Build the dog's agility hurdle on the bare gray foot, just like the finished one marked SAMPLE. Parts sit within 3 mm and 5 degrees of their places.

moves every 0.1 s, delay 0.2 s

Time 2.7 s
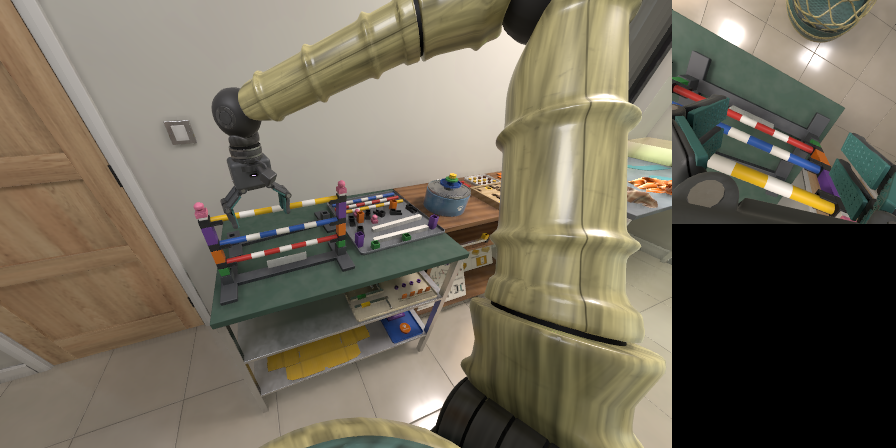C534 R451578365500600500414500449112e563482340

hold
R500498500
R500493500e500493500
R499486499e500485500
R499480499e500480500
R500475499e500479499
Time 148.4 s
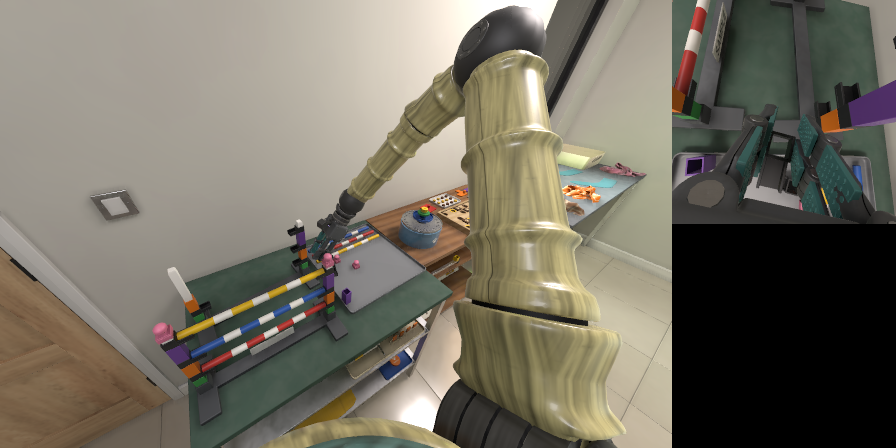C534 R480641400450584481464499593026e560498357

R456480474499497501500
R457481475500497501500
R456481475500496500500
R455481477500496500500
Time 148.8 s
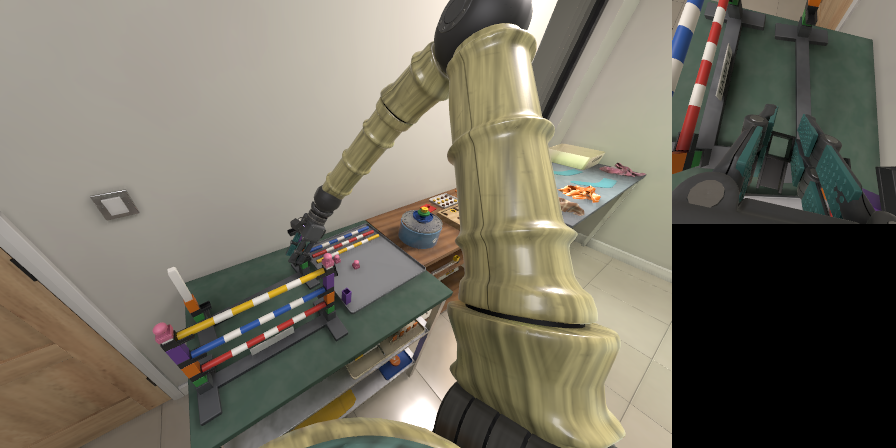C534 R463634389451584478460500591026e548491352

R453481478500497501500
R454481479500496501500
R455481481500496501500
R454480482500496501500
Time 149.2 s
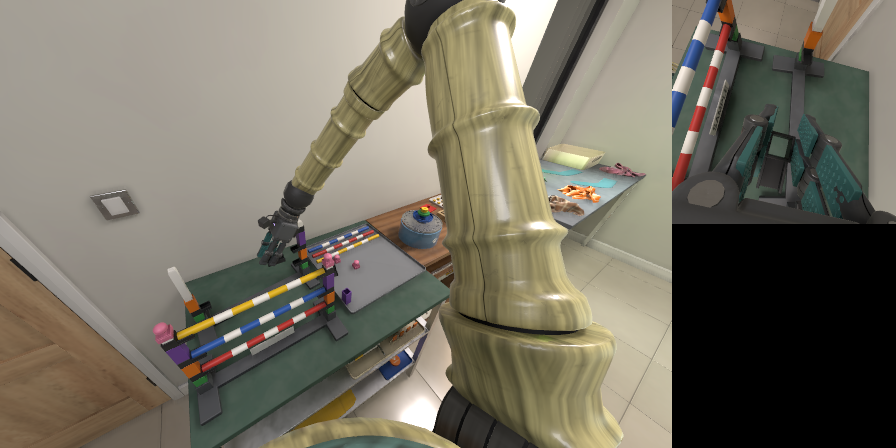C534 R441625377452584476454500589026e534485346

R454480481499496500500e472496488
R454479482500497500500
R454479483500497501500
R453479483500496501500
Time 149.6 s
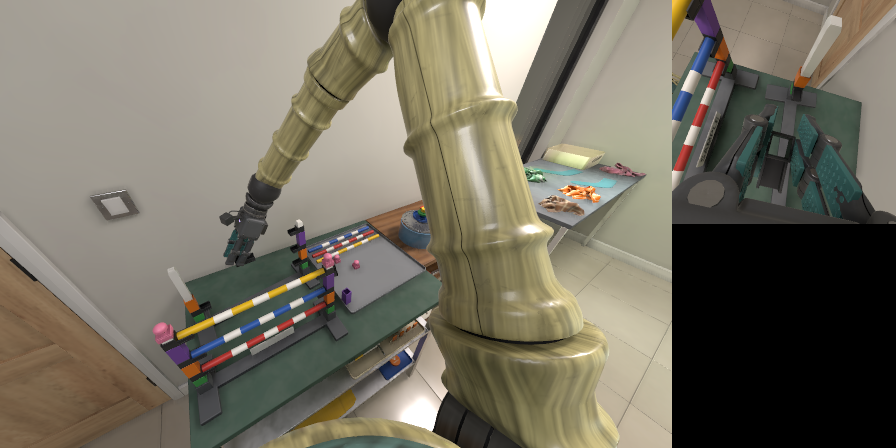C534 R421616369454584472449500586026e520482339

R454480483500496501500
R453481483500496501500
R457485485500497500500
R463491486500497500500
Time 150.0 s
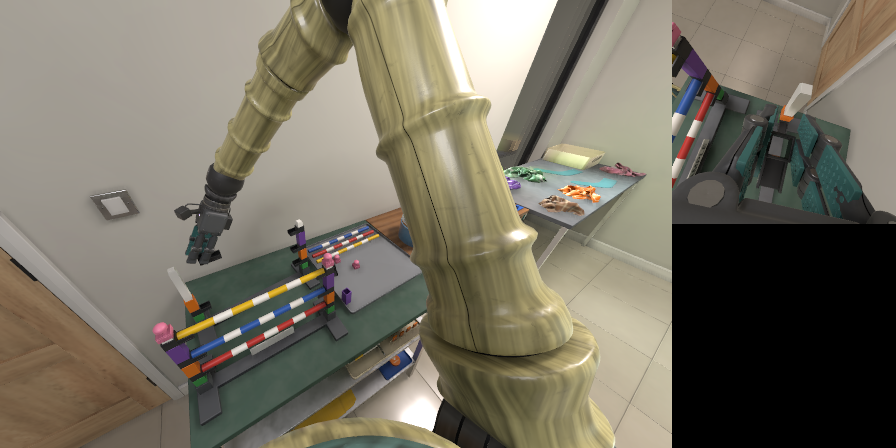C534 R400607361455584470444500583026e506481332

R475499491500498501500
R486505495
R494504499
hold
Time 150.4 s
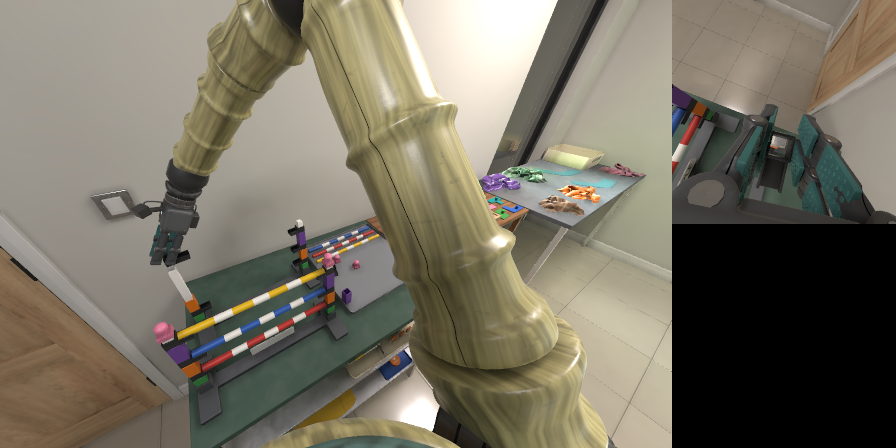C534 R385603356457584468440500580026e495483328

R500500499
hold
hold
hold
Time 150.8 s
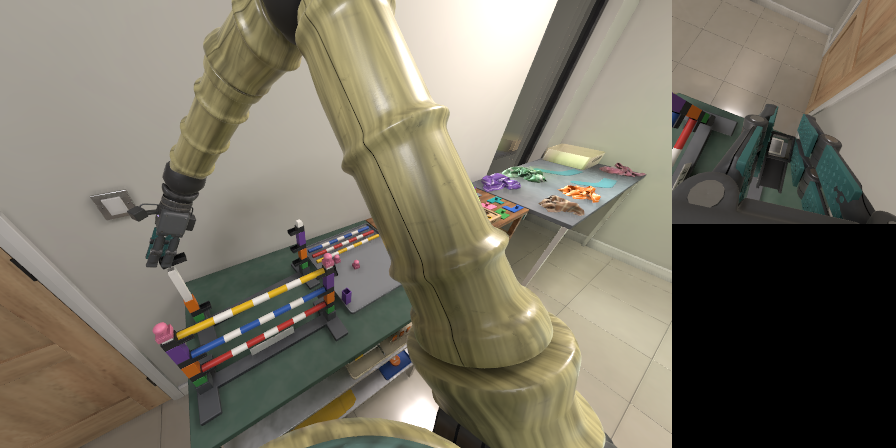C534 R382604355456584468440500580026e494484328

R500500501
R501500501
hold
hold
hold
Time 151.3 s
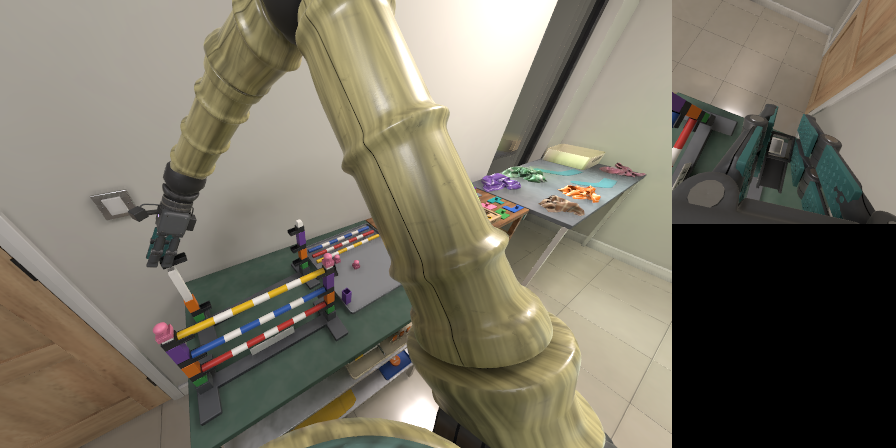C534 R383604355456584468440500580026e494484328

hold
R499506499
R499511498
R500512499
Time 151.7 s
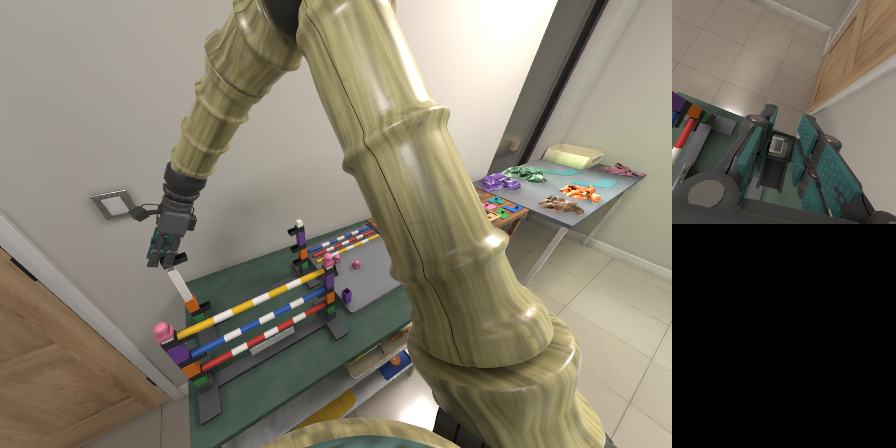C534 R383605355456584468440499580026e494484328

R500509500
R500507500
R500505499
R500503499
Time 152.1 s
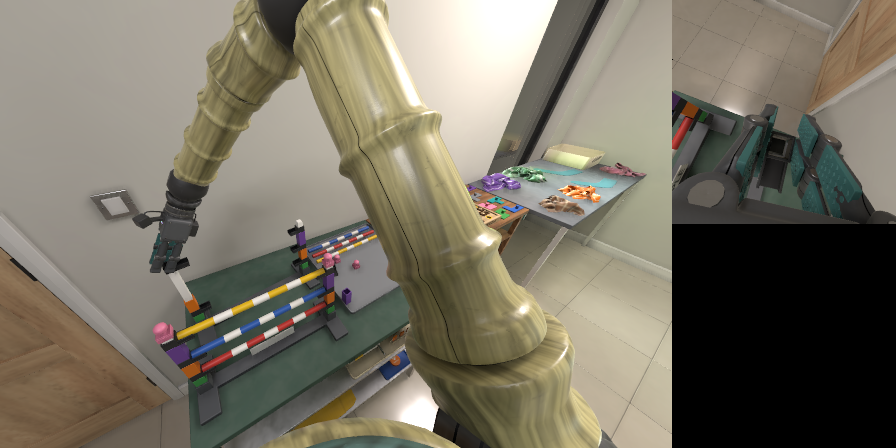C534 R383609355456584468440500580026e493486330

hold
R500500500
hold
R500502500
R500512500
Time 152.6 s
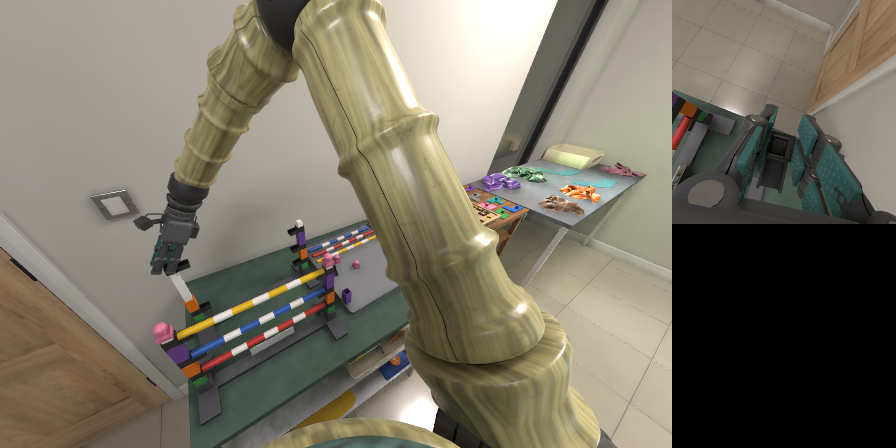C534 R383611355456584468440500580026e492487331

R500524500
R500538500
R500546500
R500546500
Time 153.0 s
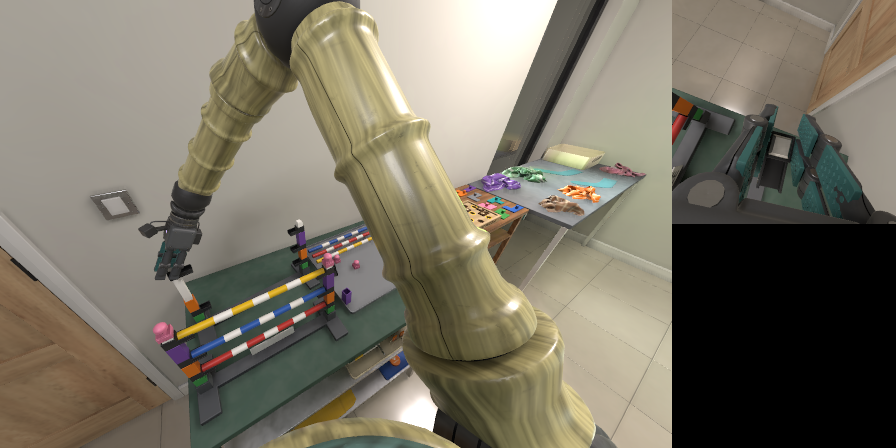C534 R382618355456584468440500580026e491489333

R500540500500500500500
R501529500
R501519499
R500508499
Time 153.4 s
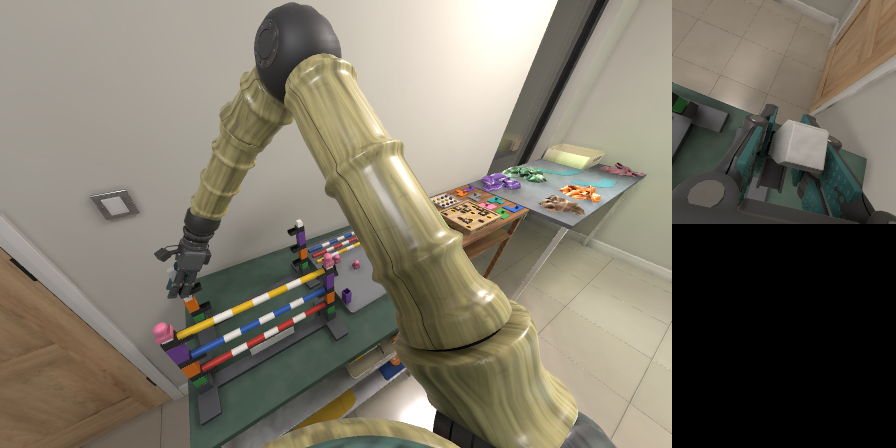C534 R383637355456584467440500580026e486501342

hold
hold
hold
hold
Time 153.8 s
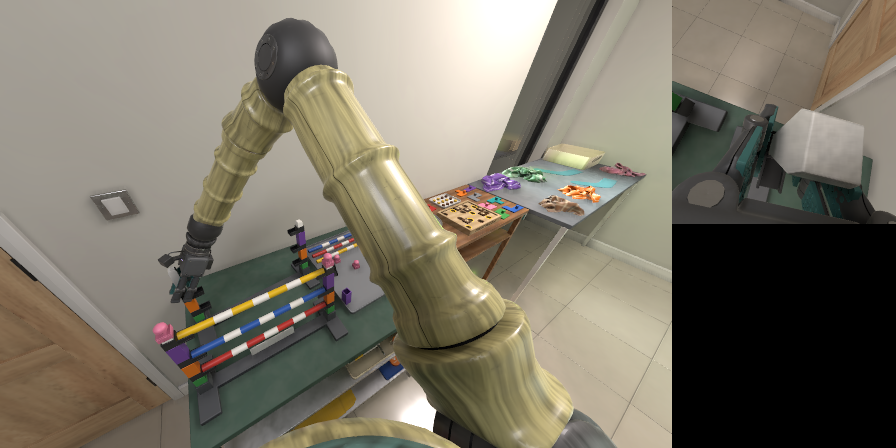C534 R383640355456584467440500580026e485504344

R500500500500500500513
hold
hold
hold
R501499500
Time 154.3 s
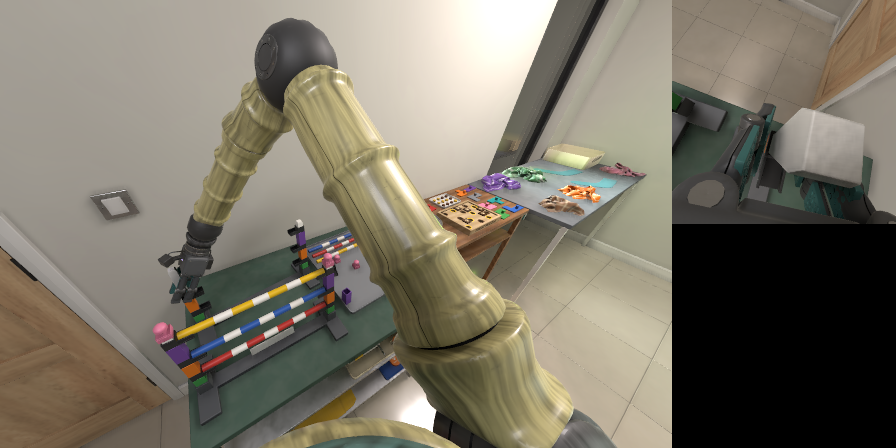C534 R383640355456584467440500580039e485504344

R504492503
R509483506
R514472510
R518465513
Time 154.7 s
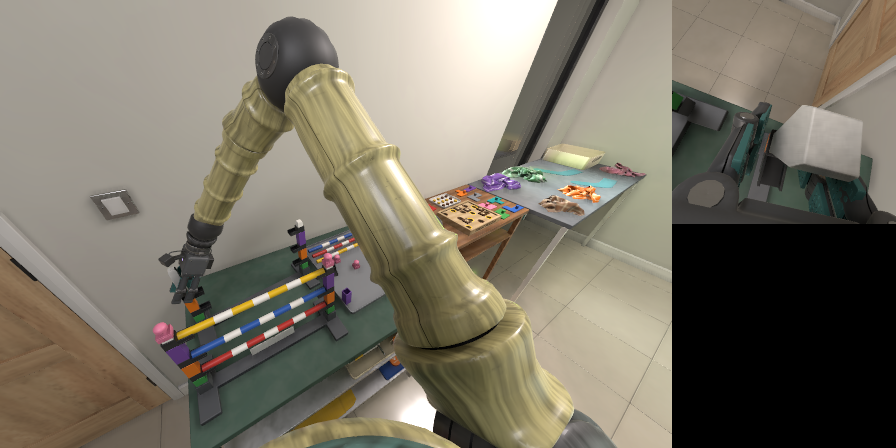C534 R383639355456584467440500580039e486503344

R522461515e527477492
R526463516e530478494
R535479517
R544499516499499501503
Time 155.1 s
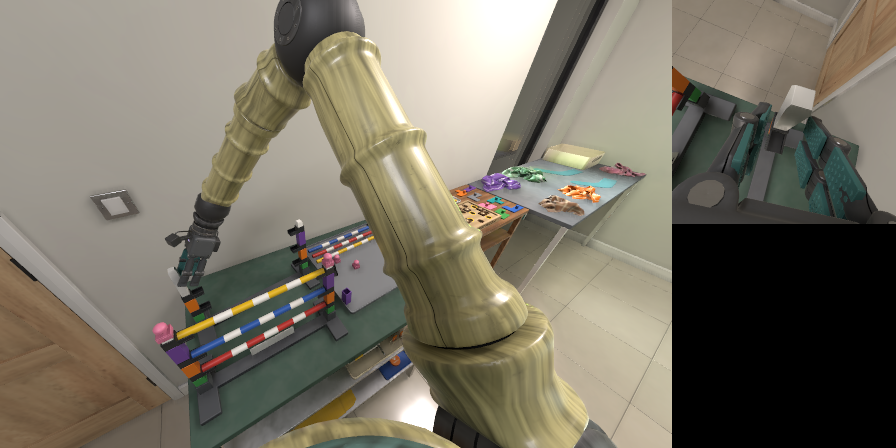C534 R391625361456584468440500580039e495494341

R547512514
R548518514499499501500
R547519512499499501500
R547520511498500501500
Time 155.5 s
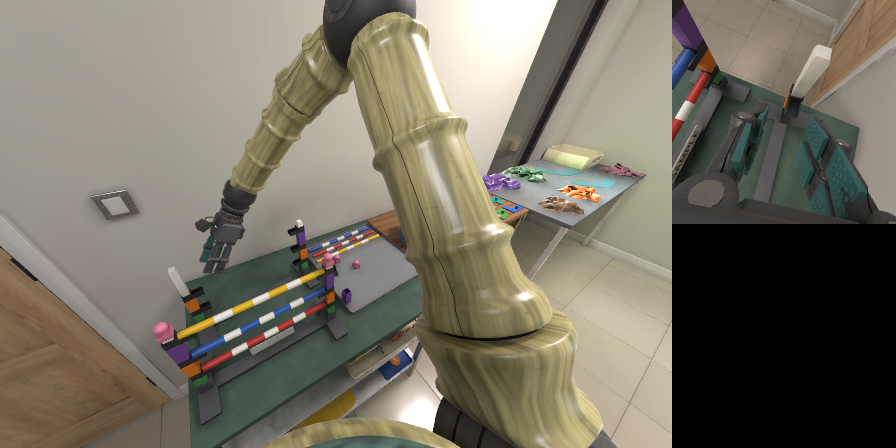C534 R409622368455583467440499580042e511490345

R546520511
R546520512499499501500
R546519512499499501500
R546518512499499501500
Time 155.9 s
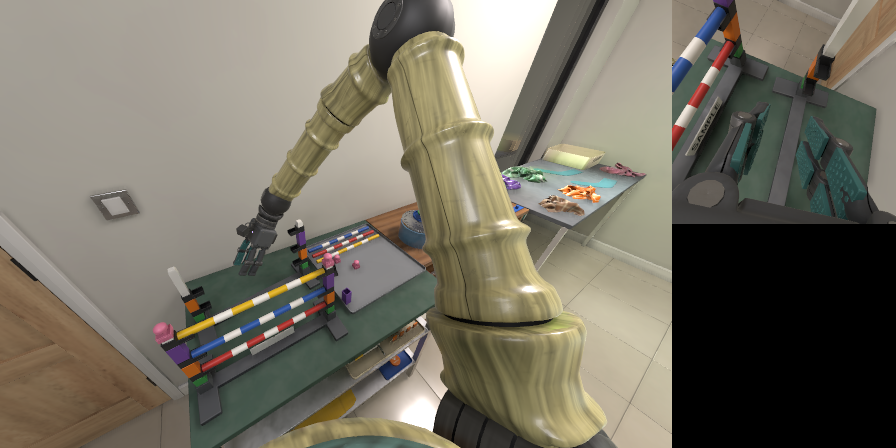C534 R427629373454581465439500580042e527494353

R546517512499499501500e538513513
R547517512499500501500
R547517513498500501500
R546516512498499501500
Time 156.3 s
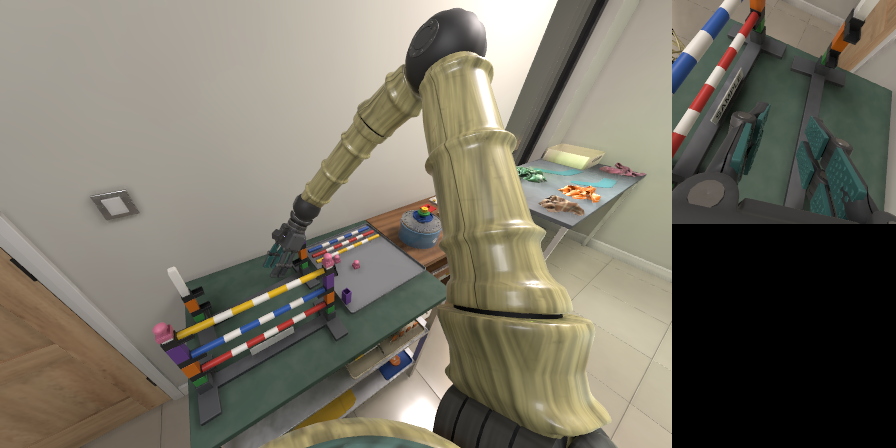C534 R448638378452580463438499579042e544500360

R546516512499499502500
R547516510498499502500
R549515507498499502500
R549514504498499502500
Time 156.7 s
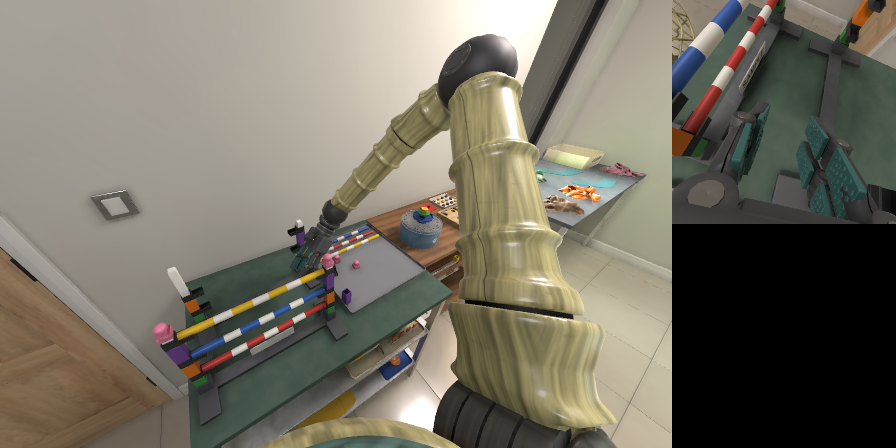C534 R471646385450577461438499578042e561507363

R549513498498500502500
R547512492498500503500
R540512489498499503500e536513495
R533515488498499501500e528514497
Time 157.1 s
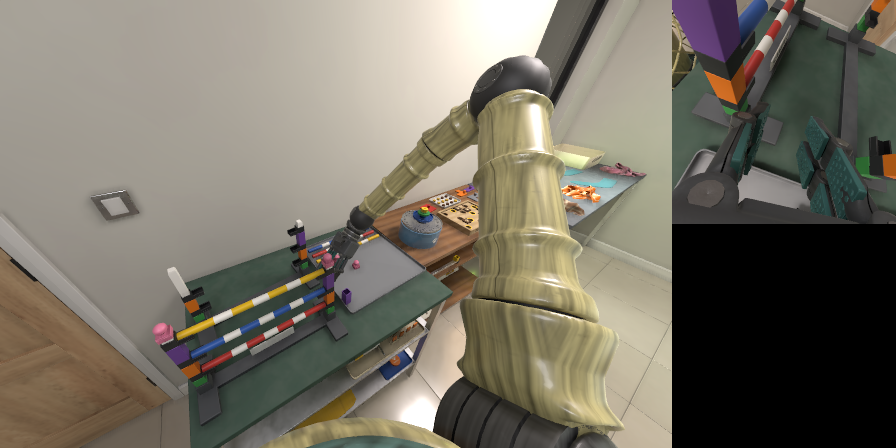C534 R490652387448574458437500578042e578513363

R519515492499499500500e515512500
R508514496e506510503
R502508498500500500500e499507504
Re498501502
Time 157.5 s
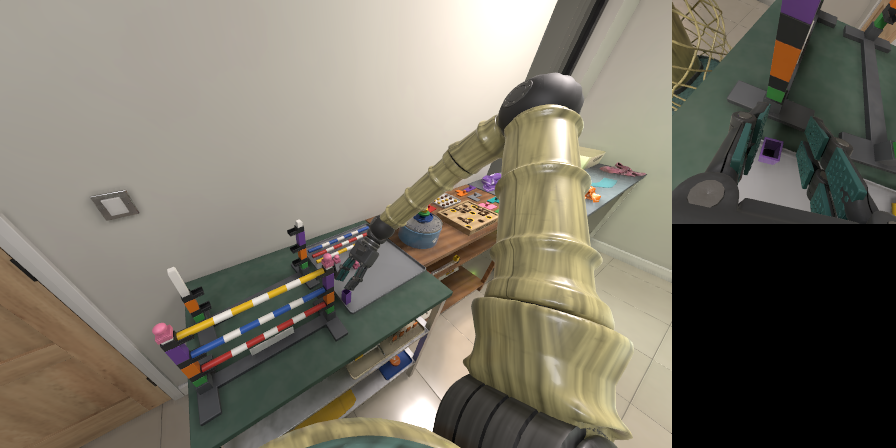C534 R507659383445571456437499578042e591519362

hold
hold
hold
hold
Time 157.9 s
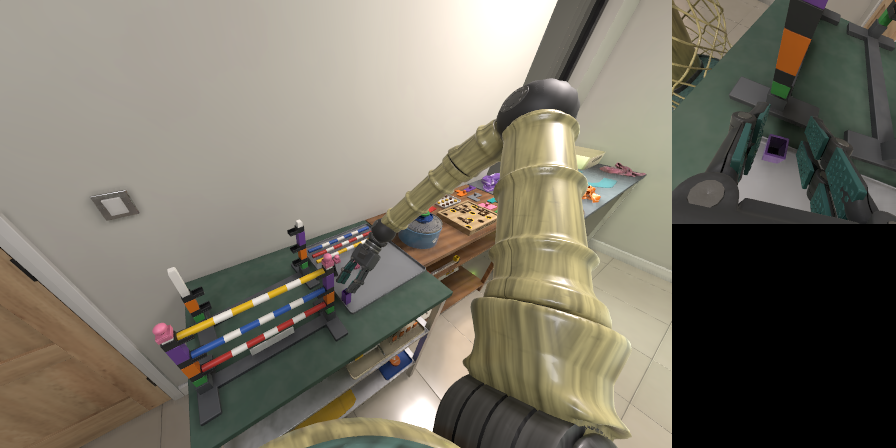C534 R508661382445571456437499578042e591520363

hold
R499499499
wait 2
R499500500
hold
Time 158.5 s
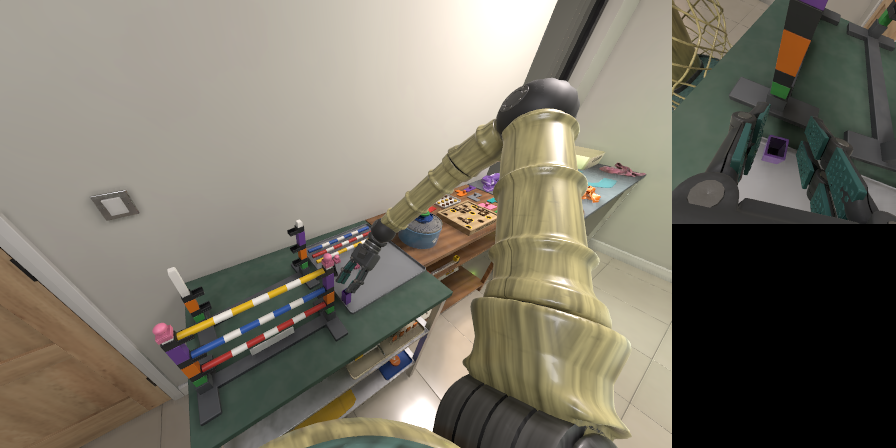C534 R508661382445571456437499578042e591520363

R500503500
R500508500
R500515500
R500522500
R500525499
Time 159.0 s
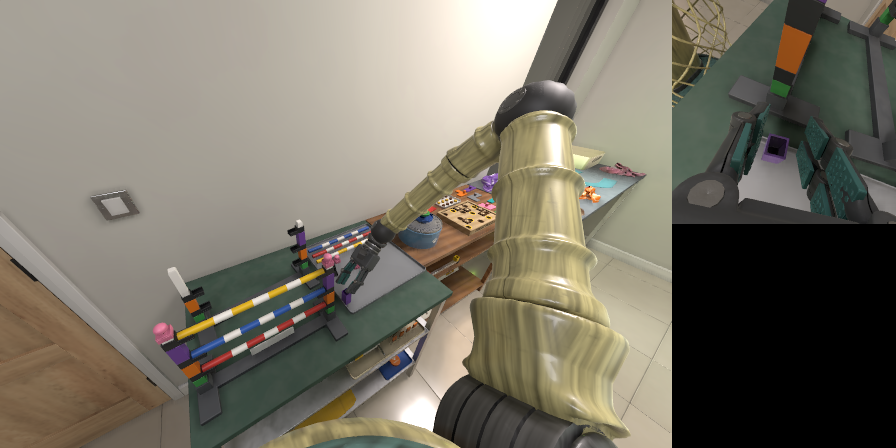C534 R508663382445571456437499578042e591522364

R499523500
R500519500
R500513499500501500500
R499507499
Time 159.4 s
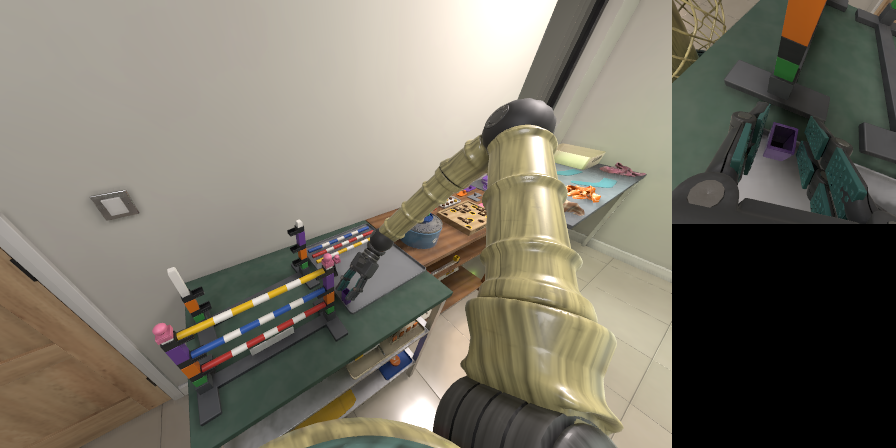C534 R508672382445571456437500577042e589529368

hold
hold
R500500499500500500479
hold
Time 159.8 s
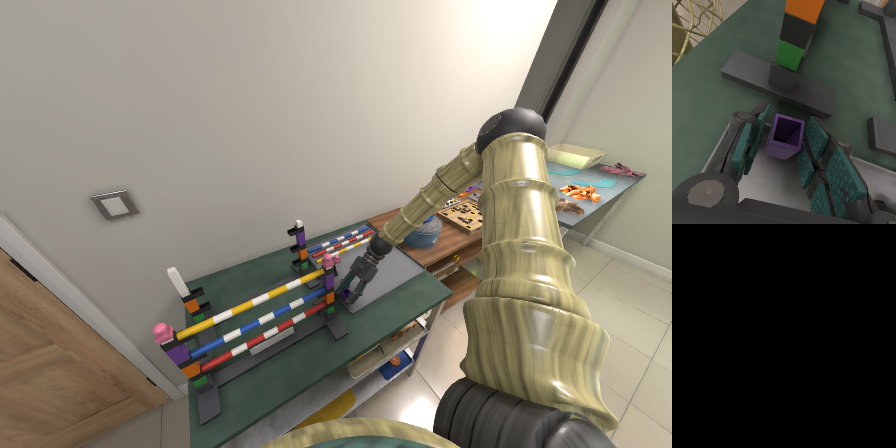C534 R508677382445571456437500578042e589533370

hold
R500499500
hold
hold
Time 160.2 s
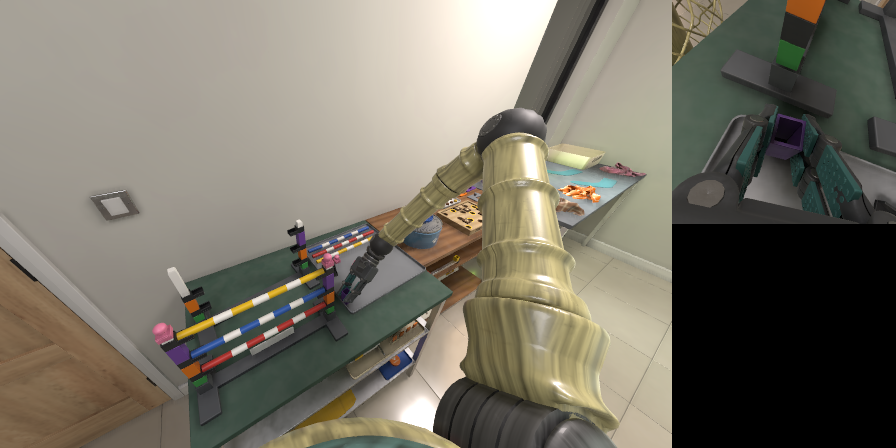C534 R508677382445571456437500578026e589533370

R499500499500500500492
hold
R500499500
R500497500
R500490500
